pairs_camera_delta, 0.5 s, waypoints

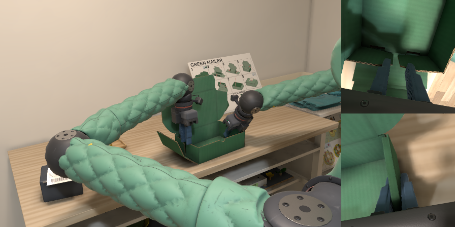R 240 84 1358, -28 61 74, 84 -22 50, 10. L 58 99 1215, 8 96 28, 50 20 -84, 26. Base. Camera 566, -5 -94 -33

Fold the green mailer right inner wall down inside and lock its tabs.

R: position x=+0 y=+2 z=+1 rotation rx=+0.0 ry=+0.0 rz=+0.0 grip=-5 | L: position x=+0 y=+3 z=+1 rotation rx=+0.1 ry=+0.1 rz=-0.1 grip=+1 | base forward=+0 left=+0 turn_left=+0.0
